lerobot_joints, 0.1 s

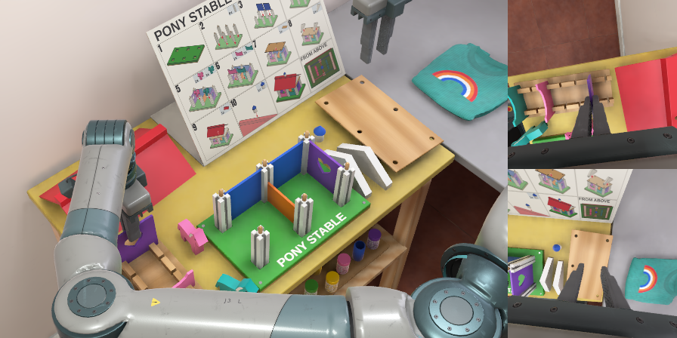R joints 90 52 -83 103 -89 97 -121, 598 -313 914, 0 0 -100, -13 -99 0, 37. L joints 88 46 -95 89 89 -83 -51, 660 317 818, 0 0 -100, 100 -9 0, 4. Torso joints 617. Base. Camera -26 666 1908, 45 -44 -78, -70 -71 0
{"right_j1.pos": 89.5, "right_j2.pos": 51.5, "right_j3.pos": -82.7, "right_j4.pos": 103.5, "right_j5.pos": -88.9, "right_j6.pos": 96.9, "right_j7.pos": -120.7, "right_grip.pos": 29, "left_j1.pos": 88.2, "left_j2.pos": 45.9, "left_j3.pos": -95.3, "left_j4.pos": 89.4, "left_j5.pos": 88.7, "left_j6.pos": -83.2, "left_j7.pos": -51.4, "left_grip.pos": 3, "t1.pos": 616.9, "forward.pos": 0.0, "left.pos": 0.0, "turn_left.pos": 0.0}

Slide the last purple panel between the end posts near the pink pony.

{"right_j1.pos": 89.5, "right_j2.pos": 51.6, "right_j3.pos": -82.7, "right_j4.pos": 103.5, "right_j5.pos": -88.9, "right_j6.pos": 96.9, "right_j7.pos": -120.7, "right_grip.pos": 29, "left_j1.pos": 88.5, "left_j2.pos": 46.0, "left_j3.pos": -95.2, "left_j4.pos": 89.4, "left_j5.pos": 88.9, "left_j6.pos": -83.6, "left_j7.pos": -51.5, "left_grip.pos": 0, "t1.pos": 616.9, "forward.pos": 0.0, "left.pos": 0.0, "turn_left.pos": 0.0}
